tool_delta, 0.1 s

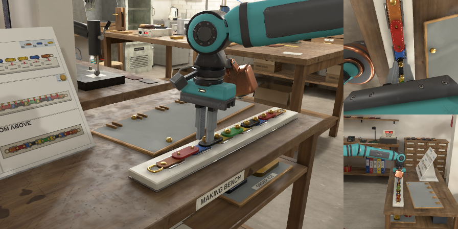R 81 283 706, 0 100 0, -80 0 60, 14. Camera 333, 1 32 95, 100 -2 0

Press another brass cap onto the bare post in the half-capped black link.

R500500508500500500486
